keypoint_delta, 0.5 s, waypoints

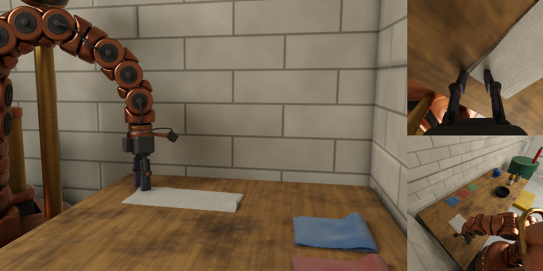R -166 280 1006, 1 100 -1, 51 -2 -86, 36. Camera 297, 0 15 99, 100 0 0

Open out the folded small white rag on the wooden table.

R505499493512500482489501520
